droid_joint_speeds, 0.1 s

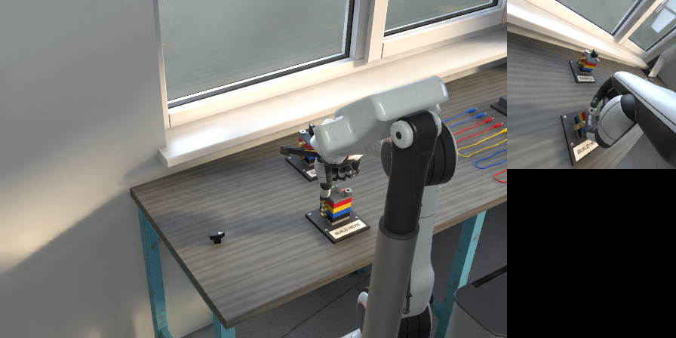R joints 17 -3 129 -52 29 55, 538 -195 95, 3 -4 -100, 72 -69 5, 9, tips 25 45 154, 25 86 156, 9 64 98, -14 59 88, -30 58 79. Torso joints 348. Base. Camera -514 642 1128, 70 -41 -59, -50 -86 0

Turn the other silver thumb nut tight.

[0.00, 0.00, 0.00, 0.00, 0.00, 0.00, 0.93, -0.063, 0.014, 0.001, 0.052, -0.016, 0.001, 0.000, 0.000, 0.000, 0.000, 0.000, 0.000, 0.000, 0.000, 0.000, 0.000, 0.000, 0.000, 0.00]
